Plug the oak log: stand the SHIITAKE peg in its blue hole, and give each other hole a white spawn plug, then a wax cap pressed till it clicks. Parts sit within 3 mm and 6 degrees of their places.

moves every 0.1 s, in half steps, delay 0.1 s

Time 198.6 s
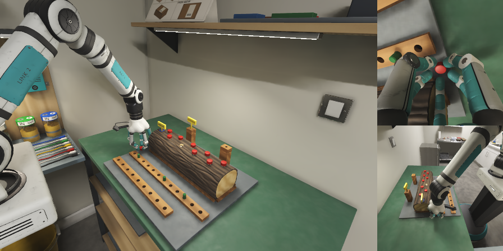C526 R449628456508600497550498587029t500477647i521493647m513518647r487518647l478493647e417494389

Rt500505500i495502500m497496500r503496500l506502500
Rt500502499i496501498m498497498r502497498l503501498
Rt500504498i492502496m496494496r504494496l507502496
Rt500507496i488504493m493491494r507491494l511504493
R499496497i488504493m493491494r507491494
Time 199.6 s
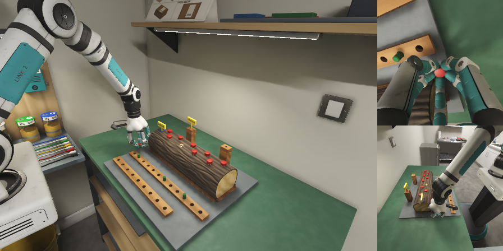C526 R447623456511599501550494587016t500484646i515495646m510513646r490513646l484495646e414490386

R541440447517500482500
R569444442513500484500
R583450445509500489500
R591456450501500498500
R596460455494500506500
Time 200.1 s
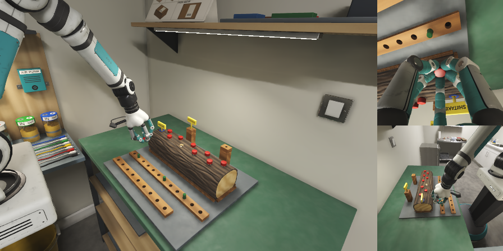C526 R459608443526596513547476585016t500484646i515495646m510513646r490513646l484495646e411477368

R600464459486500513500
R603468463480500519500
R603474466482500520500t500507496m493493495r505491495l511502494
R600480468484500516500
R580488475490500510500
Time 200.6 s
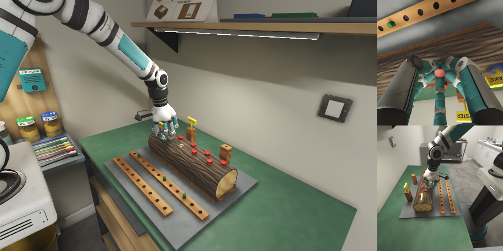C526 R486599433513599502549492587016t500484646i515495646m510513646r490513646l484495646e423480366

R557496483
R530500491
hold
hold
hold
